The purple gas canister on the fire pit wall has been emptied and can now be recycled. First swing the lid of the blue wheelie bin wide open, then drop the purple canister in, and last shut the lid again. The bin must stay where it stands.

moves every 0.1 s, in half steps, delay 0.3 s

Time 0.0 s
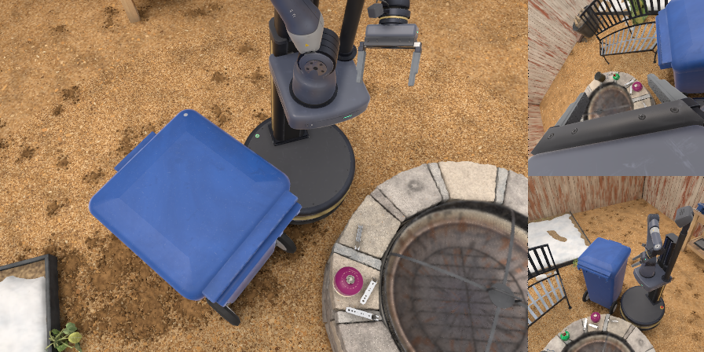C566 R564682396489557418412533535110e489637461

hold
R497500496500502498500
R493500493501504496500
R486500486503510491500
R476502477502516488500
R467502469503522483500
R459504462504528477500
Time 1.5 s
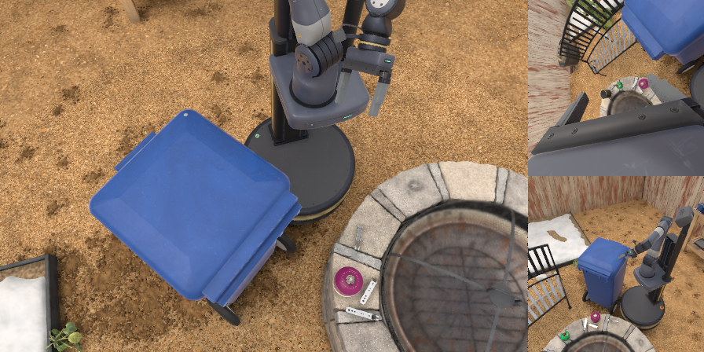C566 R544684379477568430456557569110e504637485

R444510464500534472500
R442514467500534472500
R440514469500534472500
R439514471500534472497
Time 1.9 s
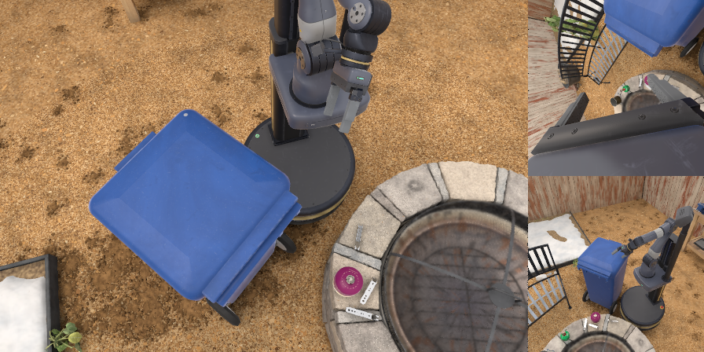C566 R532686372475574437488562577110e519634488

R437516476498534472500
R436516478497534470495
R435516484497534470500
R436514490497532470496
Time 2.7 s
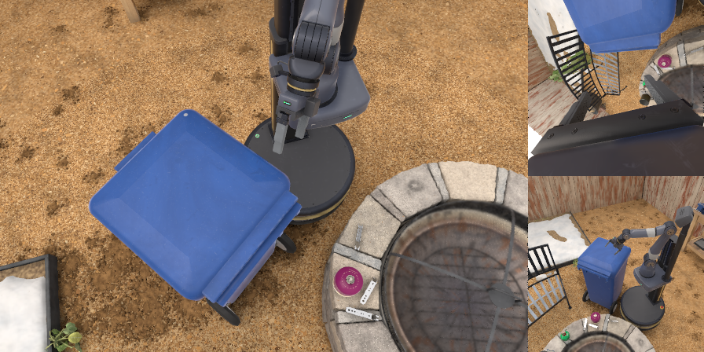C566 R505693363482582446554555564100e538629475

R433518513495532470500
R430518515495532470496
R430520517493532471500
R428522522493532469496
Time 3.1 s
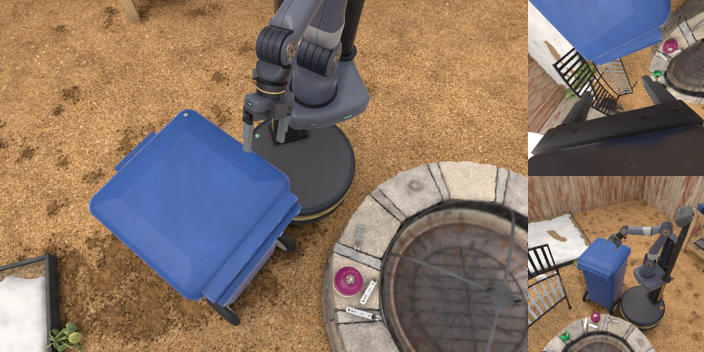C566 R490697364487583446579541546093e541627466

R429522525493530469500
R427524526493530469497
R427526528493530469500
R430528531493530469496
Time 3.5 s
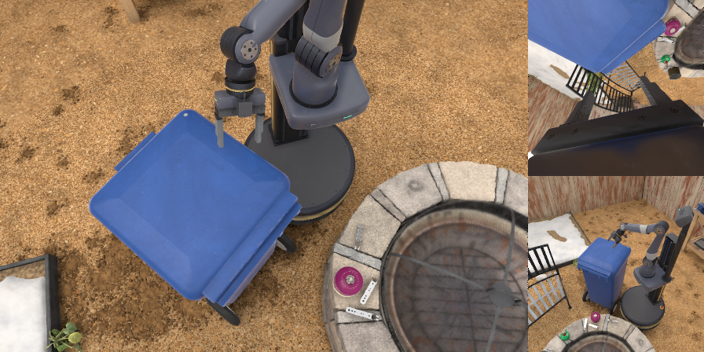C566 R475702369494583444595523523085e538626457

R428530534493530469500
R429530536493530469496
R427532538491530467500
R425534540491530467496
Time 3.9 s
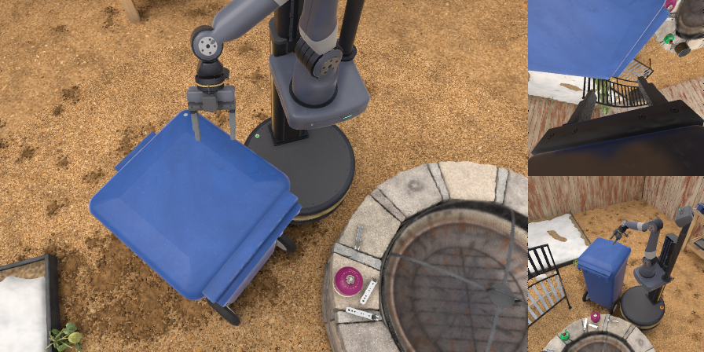C566 R460708376501580440600499500078e527626449

R426536544491528467500
R428536546489528469497
R429538548489528469500
R431540548489528467496
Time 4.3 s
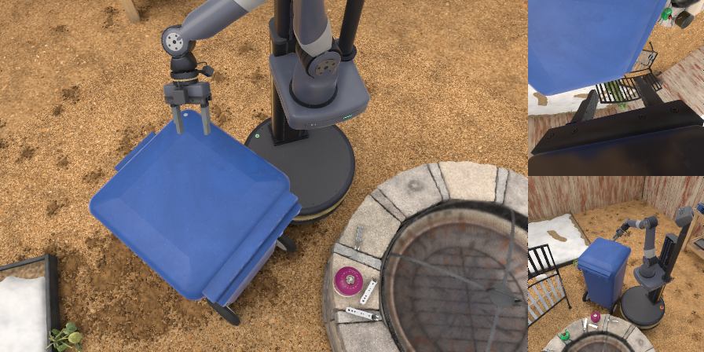C566 R443715385506574433594474479070e512628445

R431542549489528467500
R433544551489528467500
R435544551487526468500
R437546552487526468500
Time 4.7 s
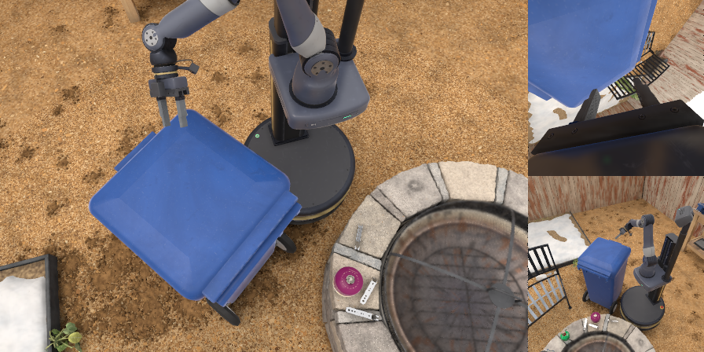C566 R428723395509566425578449464063e493635447

R440550554487526468500
R444552554484524466497
R450552553484522466500
R454556552484522466500
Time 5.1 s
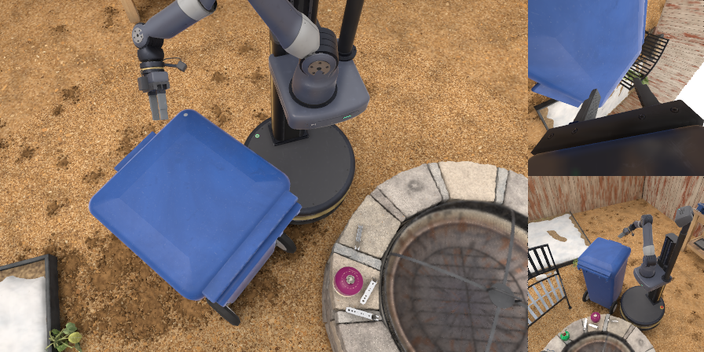C566 R413733407508555417554428457063e476645453

R459558547482522466500
R466562544482522464500
R474564539482520464500
R483564531481516467500
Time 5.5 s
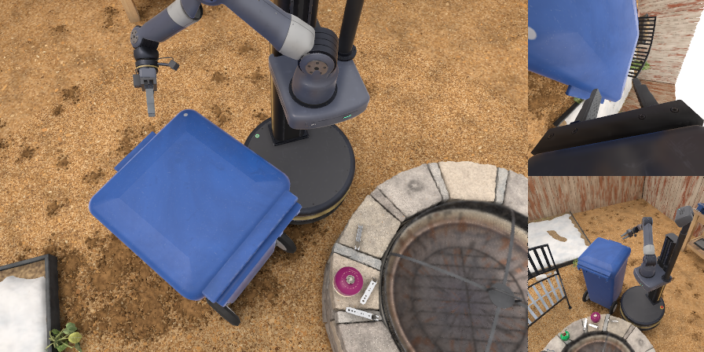C566 R402745419507543410526412460060e461661462

R490556524483514470500
R495546519486512474500
R498532512489508483500
R499522508494504489500
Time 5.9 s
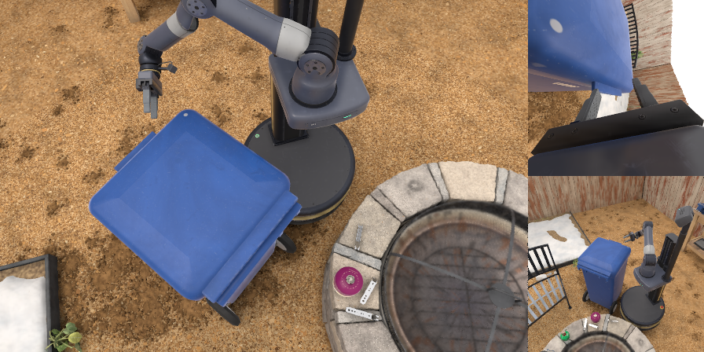C566 R397760427503528404497404472060e451679470

R500510502497502494500
R502504500
hold
R502498500
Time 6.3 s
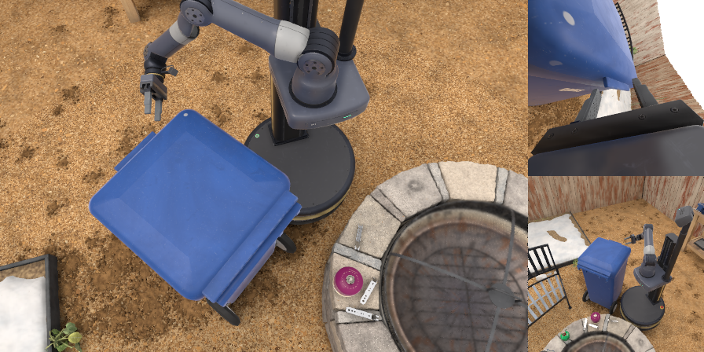C566 R396766430501520402484403480060e448689474

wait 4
R504498497
hold
hold
R502498498
R501500496
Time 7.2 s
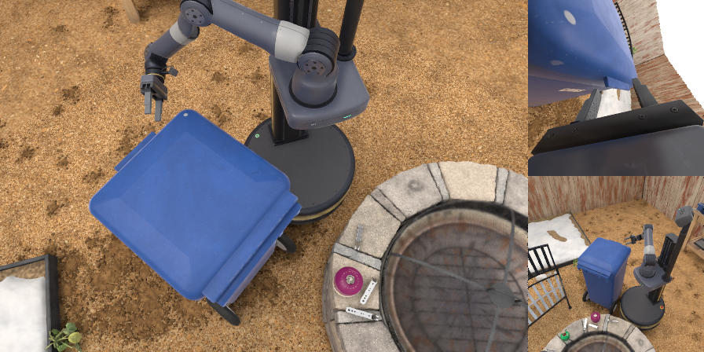C566 R396766430501520402484403480060e448690474

R499506492496502503500
R496514486493502507500
R493522481489502510497
R490526473487502510500
R488528465484504513500
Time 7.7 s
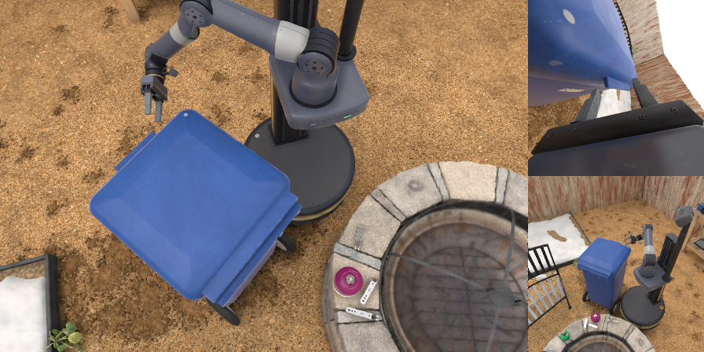C566 R396767430500519402484403481060e448691474

R492522463484504515489
R496514460486504512476
R496506460489502510500
R498500462493502505478
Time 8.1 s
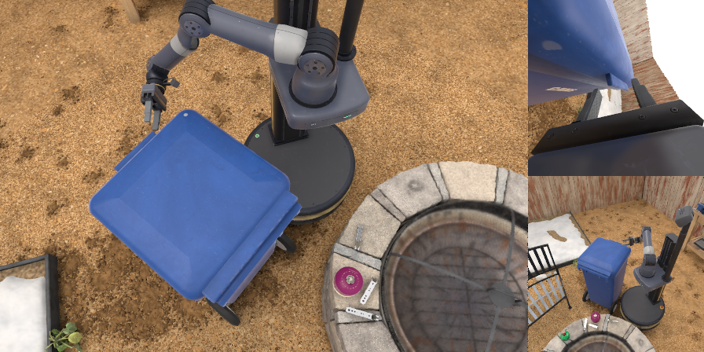C566 R393772424498509400492401491057e445700471

R502498471
R503498481
R503498491
hold
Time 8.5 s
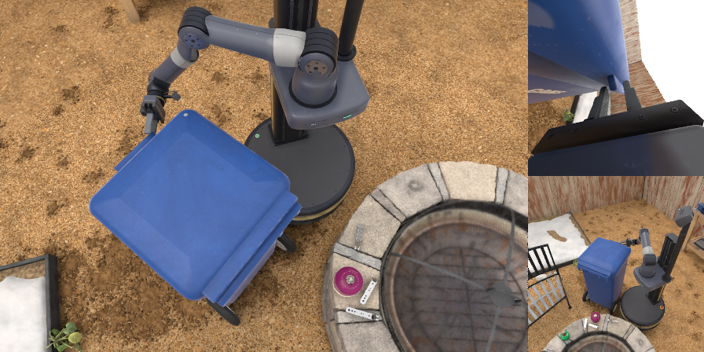C566 R392774416496501400499400499024e443706466

hold
R502492500500500502500
R502484500503500504500
R502468500505500505500
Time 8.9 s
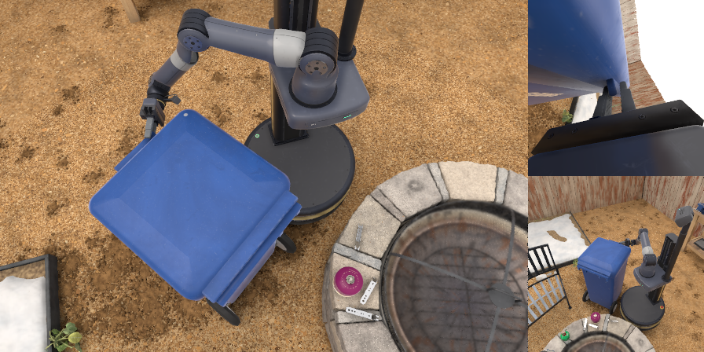C566 R392774413495500400499400500017e443705465

R502452500507500507503
R504438497511500508500
R506424497514500510500
R509408494516500512500
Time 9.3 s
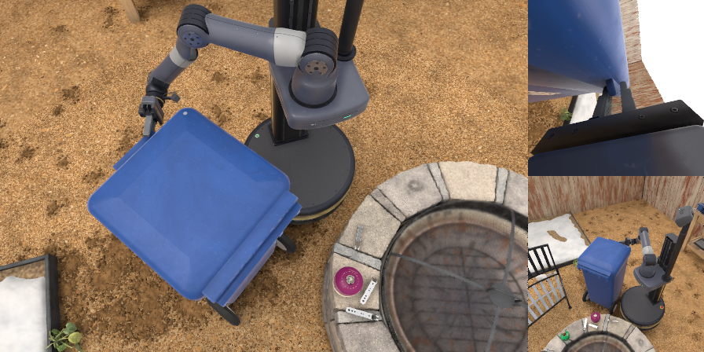C566 R392770413495503400502400497018e443702465

R513398492516500514500
R516394487517500516500
R518396485517500516500
R523396482517500516500
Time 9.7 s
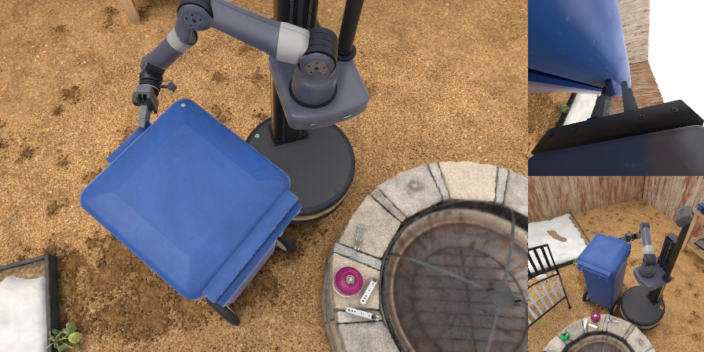C566 R393753412494513401510401486021e448683463

R527396479517500516500
R531400477516500514500
R534398474515500516500
R536402474515500516500
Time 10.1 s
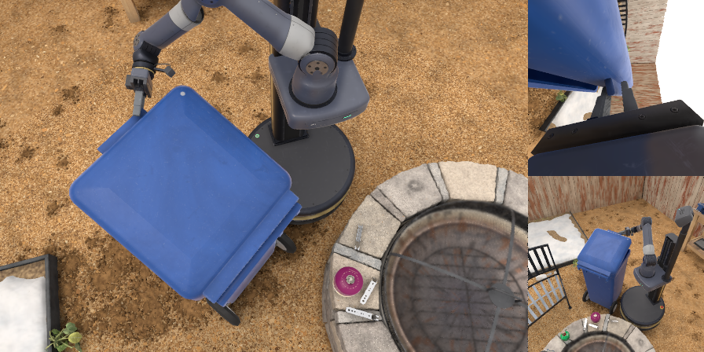C566 R397731409492525404521406474021e461660460

R540404471515500516500
R543406467515498516500
R547408464515498518500
R549410462513498518500
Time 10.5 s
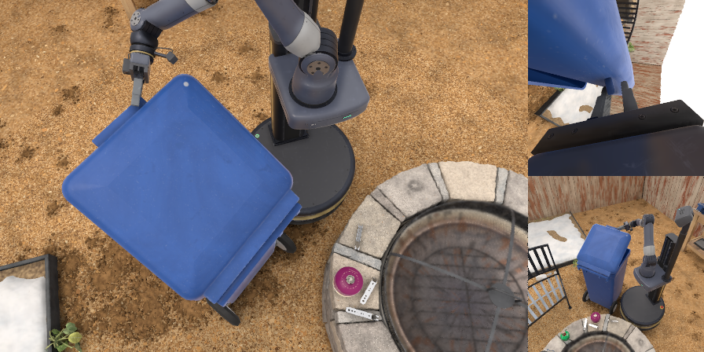C566 R404710403488535407531413463021e479643455

R551416462513498516500
R554418459513498518500
R560418454513498518500
R561422452513498518500
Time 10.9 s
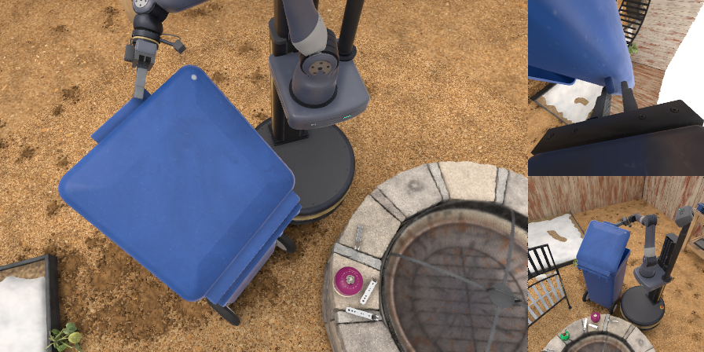C566 R414690395484543411543422454021e499632451

R565426451513496518500
R565430449513496516500
R568432447513496516500
R570438446513496518500
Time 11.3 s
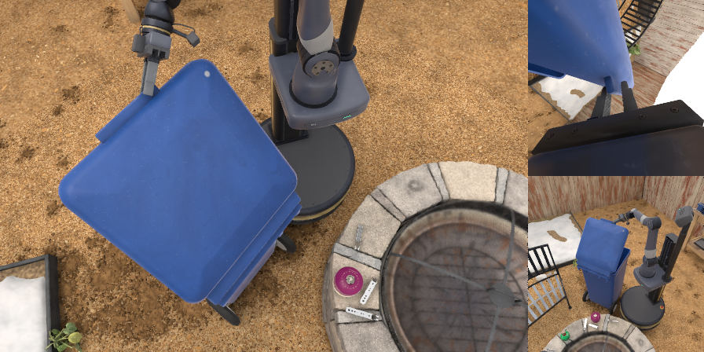C566 R427673386478550416553434447021e518627450

R572440444511494520497
R574446444511494518497
R576450443513494518500
R578454441513494518500
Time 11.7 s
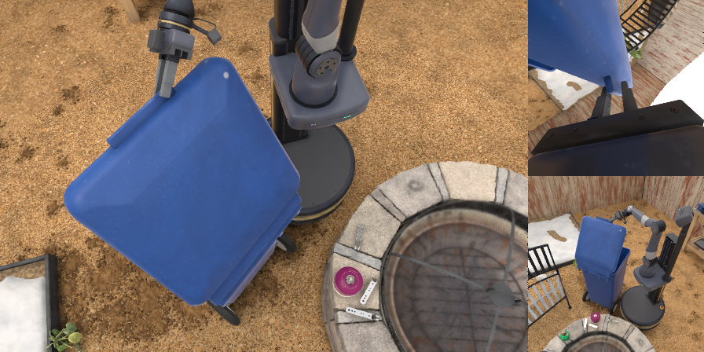C566 R441659374473555421563448443021e533626452

R576458441511492517500
R574464444511492517500
R572468444511494517503
R572474444511494517500
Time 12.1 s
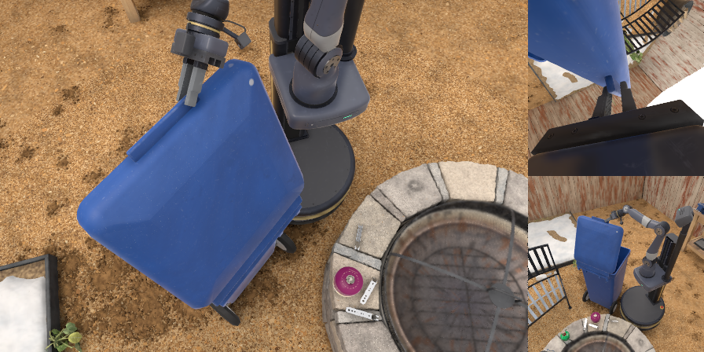C566 R458649361469558425572463441018e540626458

R572478444511492517500
R576482441513492516500
R581484438513492516500
R583488436513492516500
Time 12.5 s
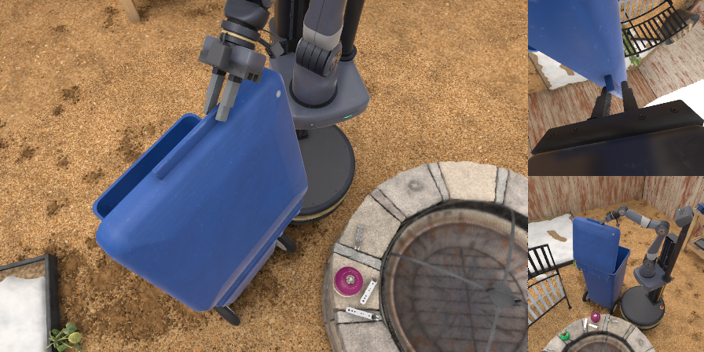C566 R473642349464561429578478442022e538626460

R583492436513492516500
R585496434513492518503
R585502436513492518500
R585506436513494518500
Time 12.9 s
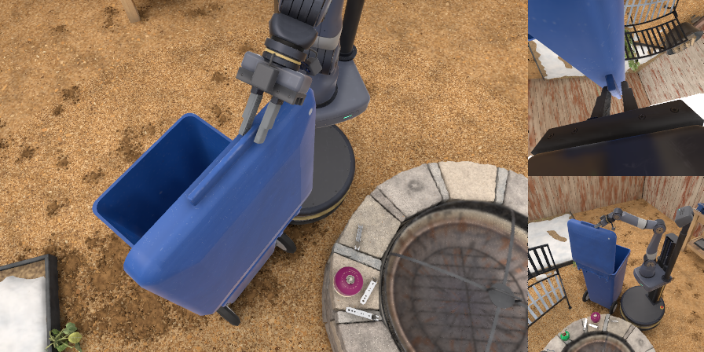C566 R490639335460563433583494444022e533626454

R583510436511494518500
R581514438511494517500
R578518441513494516500
R570520446510496515500
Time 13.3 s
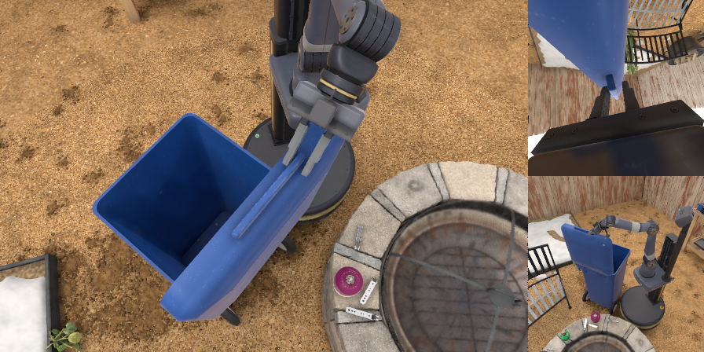C566 R509639320454564438585511448025e533626439

R561518454508496513500
R547516464508498511500
R534514472506498509500
R521508482503498506500
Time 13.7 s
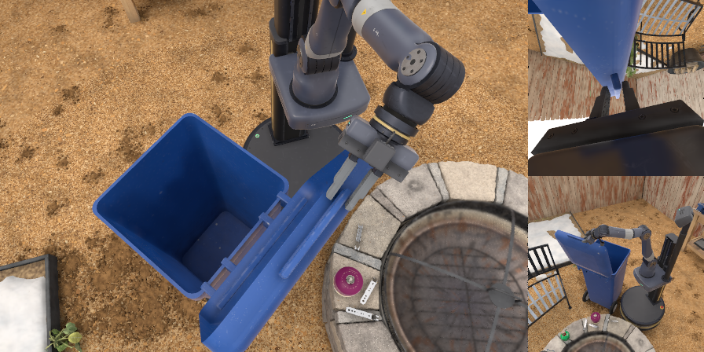C566 R525643307449563442584525453025e538631422

R513504492503498504500
R504502497
R500500500
hold
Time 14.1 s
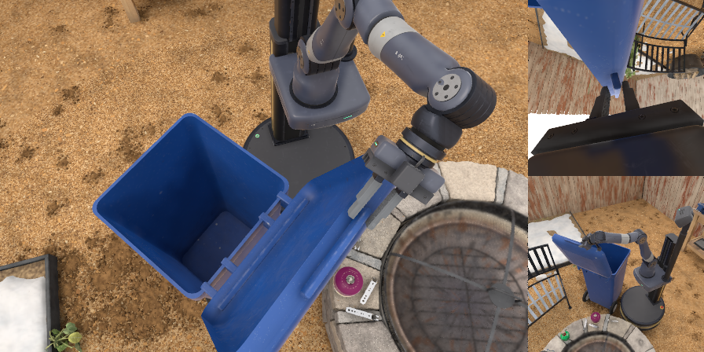C566 R533646301446562444583532455025e543635412

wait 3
R496498503
R495498505
hold
hold
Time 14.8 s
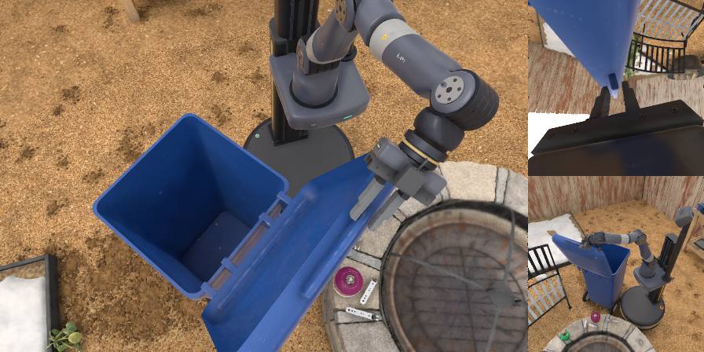C566 R533646301446562444583533456025e544636411

R498500502
hold
R499496504500500500540
R504490510500500500540
R513482516500500500537
R524470526
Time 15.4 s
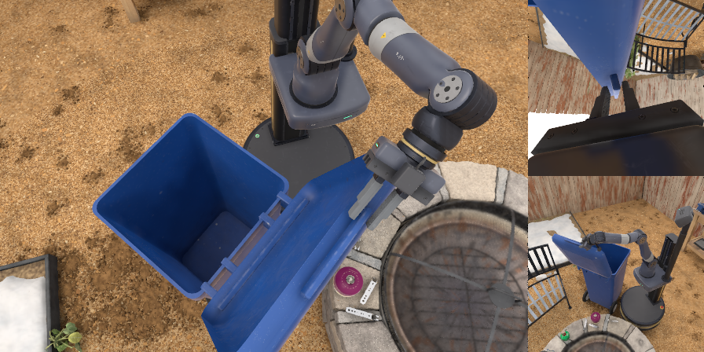C566 R533646301446562444583533456025e544636412

R534462535
R546460537498496498500
R559470527497490496500
R575488510497484492500
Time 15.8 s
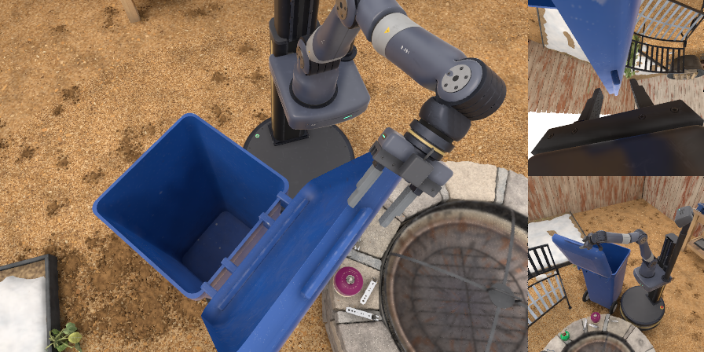C566 R536643305445562444583533456056e545635413

R590510494496480490500
R598530482496476488500
R599546474498474486500
R593556473499476484500
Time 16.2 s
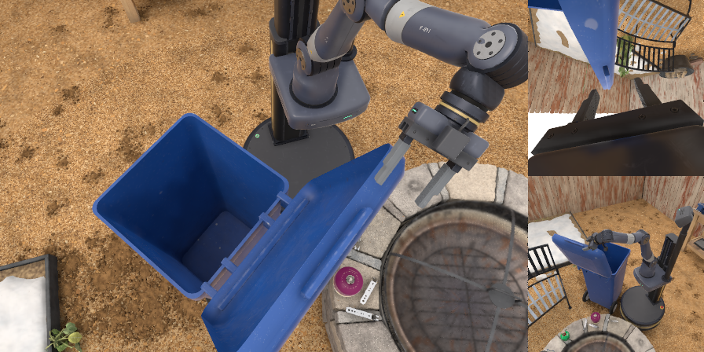C566 R549637310451563439587530461066e548634416

R587568474501476484500
R577578478502478486500
R568586481503478483500
R558592485505480483500
